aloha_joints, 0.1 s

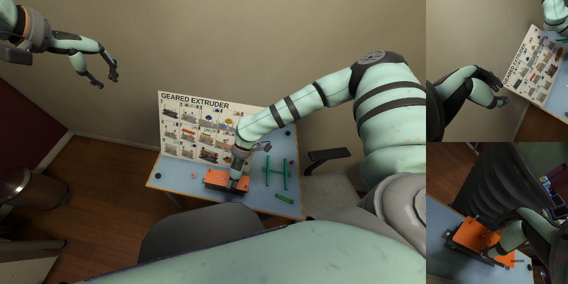R joints 81 55 -112 117 130 -48 -80, 261 -141 119, 1 0 -100, -80 60 0, 65, tips 13 0 105, 20 78 105, 5 78 105. L joints 90 77 -65 113 120 -71 30, 464 160 437, 1 0 -100, -66 75 -1, 20, tips 13 -23 105, 20 -56 105, 5 -56 105. Torso joints 303. Base. Head -13 54. Camera 98 -16 677, 51 -13 -85, -22 -98 2
[1.572, 1.339, -1.127, 1.972, 2.090, -1.231, 0.525, 0.25, 0.013, -0.023, 0.105, 0.020, -0.056, 0.105, 0.005, -0.056, 0.105, 1.420, 0.961, -1.949, 2.042, 2.267, -0.843, -1.394, 0.81, 0.013, 0.000, 0.105, 0.020, 0.078, 0.105, 0.005, 0.078, 0.105, 0.303, 0.000, 0.000, 0.000, -0.221, 0.950]

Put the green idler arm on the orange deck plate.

[1.571, 1.338, -1.127, 1.970, 2.090, -1.231, 0.523, 0.26, 0.013, -0.023, 0.105, 0.020, -0.056, 0.105, 0.005, -0.055, 0.105, 1.416, 0.995, -1.950, 2.063, 2.266, -0.820, -1.375, 0.81, 0.013, 0.000, 0.105, 0.020, 0.078, 0.105, 0.005, 0.078, 0.105, 0.303, 0.000, 0.000, 0.000, -0.222, 0.948]
